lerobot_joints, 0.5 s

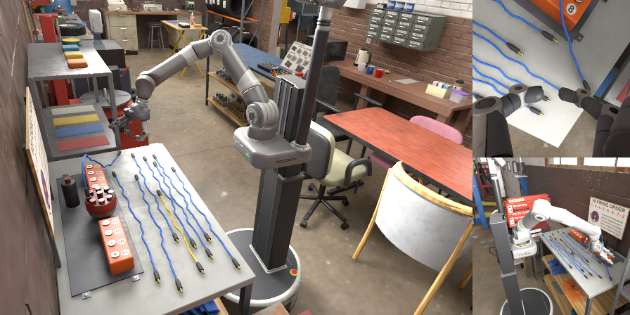R joints 77 47 56 100 -48 48 32, 595 -304 156, 31 10 -94, 57 -82 10, 22, tips 0 -24 158, 30 125 157, 0 22 160, -30 125 156. Torso joints 844. Base. Camera 764 1181 904, -39 -77 -50, -91 41 7
{"j1.pos": 76.7, "j2.pos": 46.9, "j3.pos": 56.2, "j4.pos": 100.2, "j5.pos": -47.8, "j6.pos": 47.9, "j7.pos": 31.6, "grip.pos": 14, "thumb_x.pos": 0.0, "thumb_y.pos": -23.6, "thumb_z.pos": 157.8, "index_x.pos": 30.3, "index_y.pos": 125.1, "index_z.pos": 156.6, "middle_x.pos": 0.0, "middle_y.pos": 21.6, "middle_z.pos": 160.0, "ring_x.pos": -30.3, "ring_y.pos": 125.5, "ring_z.pos": 156.3, "t1.pos": 844.2, "forward.pos": 0.0, "left.pos": 0.0, "turn_left.pos": 0.0}

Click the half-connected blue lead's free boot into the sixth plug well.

{"j1.pos": 59.0, "j2.pos": 60.8, "j3.pos": 42.7, "j4.pos": 71.9, "j5.pos": -65.1, "j6.pos": 68.3, "j7.pos": 2.3, "grip.pos": 15, "thumb_x.pos": 0.0, "thumb_y.pos": -23.5, "thumb_z.pos": 157.8, "index_x.pos": 30.3, "index_y.pos": 124.4, "index_z.pos": 156.2, "middle_x.pos": 0.0, "middle_y.pos": 21.9, "middle_z.pos": 159.5, "ring_x.pos": -30.3, "ring_y.pos": 125.3, "ring_z.pos": 156.5, "t1.pos": 845.3, "forward.pos": 0.0, "left.pos": 0.0, "turn_left.pos": 0.0}
